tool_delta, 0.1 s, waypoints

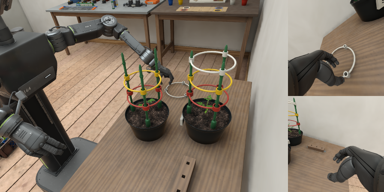R -309 434 355, 27 92 30, 77 -2 -64, 39, tips 12 13 105, 20 65 106, 5 65 105, -8 34 55, -18 32 50. L 59 671 963, 0 100 0, -100 0 5, 36, tips 12 -15 105, 20 -64 105, 6 -63 105, -8 -33 55, -18 -33 50. Base. Camera 737, -7 62 78, 99 11 0

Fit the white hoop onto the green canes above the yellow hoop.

R500500500500500500501t500500500i500500500m500500500r500500499l500500500 L501500541500500500499t500500500r500499500l500500500 B500500500
